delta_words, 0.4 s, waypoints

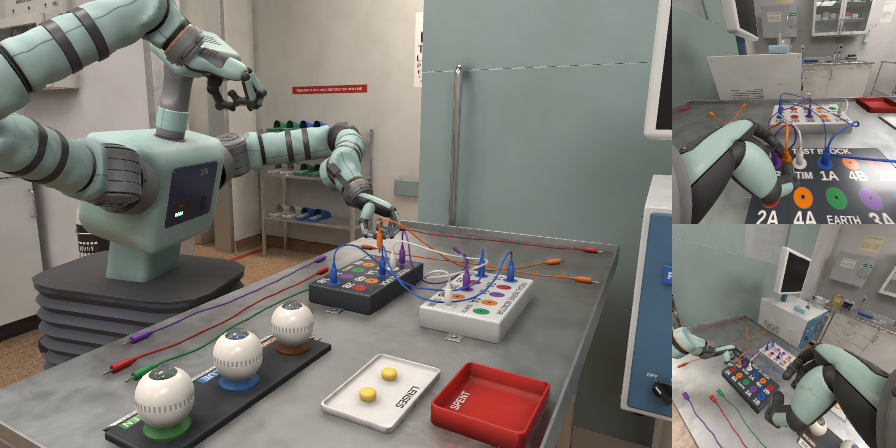R -151 3 862, 14 87 48, 96 0 -29, 10, tips 14 23 90, 15 56 91, 5 36 63. L 84 251 1001, -11 74 -67, -99 1 17, 1, tips 15 -30 90, 16 -50 92, 6 -38 52. Base. Camera 1194, 0 21 98, 100 0 0

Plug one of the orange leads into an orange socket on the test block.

R right 0 tipaway 0 close 1t500500500i500500500m500500500 L left 3 down 1 near 1 tipaway 0 close 1t500493496i501509495m500500501 B500500500
